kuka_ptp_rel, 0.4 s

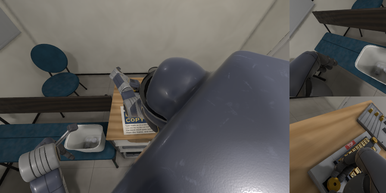R joints 29 40 10 37 -43 -84 105, 418 -556 39, 1 0 -100, -68 -73 -1, 20, tips 13 27 124, 23 62 125, 6 62 125, -10 42 56, -22 41 51. L joints -34 17 -6 108 -21 -95 33, 429 4 229, 0 0 -100, -100 0 0, 96, tips 15 12 123, 21 -106 124, 4 -106 125, -13 -107 122, -28 -104 102. Torso joints 720. Base. Head -62 54. Camera 68 -64 771, 27 -52 -81, -88 -47 0

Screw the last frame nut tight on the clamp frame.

R: PTP_REL {A1 -0.43, A2 -5.86, A3 -1.67, A4 9.15, A5 0.75, A6 3.09, A7 -9.36}
R: GRIP(25.6)
R: SET_thumb({thumb_x -2.5, thumb_y -16.4, thumb_z 3.5})
R: SET_index({index_x 0.8, index_y 8.3, index_z 1.5})
R: SET_middle({middle_x 0.0, middle_y 5.8, middle_z 1.4})
R: SET_ring({ring_x -0.1, ring_y -2.5, ring_z 0.7})
R: SET_little({little_x -0.2, little_y -1.6, little_z 0.7})
L: PTP_REL {A1 0.03, A2 -0.16, A3 0.01, A4 0.26, A5 0.00, A6 -0.03, A7 -0.05}
